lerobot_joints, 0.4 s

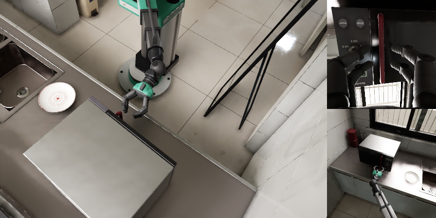R joints -44 106 94 -65 -41 -19, 771 502 135, 95 11 -28, -11 99 0, 37, tips 18 -27 146, 18 26 146, -18 26 146, -18 -26 146. Torso joints 693. Camera 1236 926 1210, -45 -25 -85, -59 81 7
{"j1.pos": -44.4, "j2.pos": 106.0, "j3.pos": 94.0, "j4.pos": -64.9, "j5.pos": -40.8, "j6.pos": -19.4, "grip.pos": 30, "thumb_x.pos": 18.4, "thumb_y.pos": -27.4, "thumb_z.pos": 146.1, "index_x.pos": 18.4, "index_y.pos": 25.9, "index_z.pos": 145.7, "middle_x.pos": -18.4, "middle_y.pos": 25.9, "middle_z.pos": 145.7, "ring_x.pos": -18.4, "ring_y.pos": -25.9, "ring_z.pos": 145.7, "t1.pos": 693.3}

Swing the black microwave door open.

{"j1.pos": -41.8, "j2.pos": 126.8, "j3.pos": 115.0, "j4.pos": -63.6, "j5.pos": -38.5, "j6.pos": -21.2, "grip.pos": 16, "thumb_x.pos": 18.4, "thumb_y.pos": -17.8, "thumb_z.pos": 145.0, "index_x.pos": 18.4, "index_y.pos": 14.1, "index_z.pos": 144.4, "middle_x.pos": -18.4, "middle_y.pos": 14.1, "middle_z.pos": 144.4, "ring_x.pos": -18.4, "ring_y.pos": -14.1, "ring_z.pos": 144.4, "t1.pos": 693.3}
